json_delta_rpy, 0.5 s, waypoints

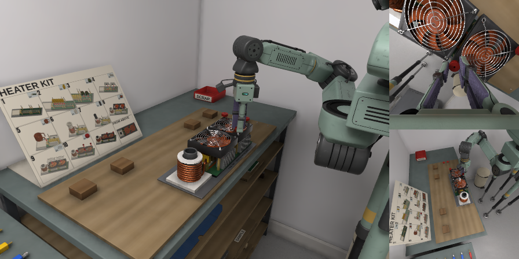R 536 -68 137, 0 0 -100, 56 -83 0, 22. Base. Camera 183 724 514, 50 -75 -42, -82 -57 4

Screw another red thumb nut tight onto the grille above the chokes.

{"arm": {"position": {"x": 0.2, "y": -0.1, "z": -6.3}, "rotation": {"roll": 0.1, "pitch": -0.1, "yaw": -2.8}, "grip": 0.11}, "base": {"forward": 0.1, "left": 0.0, "turn_left": 0.0}}
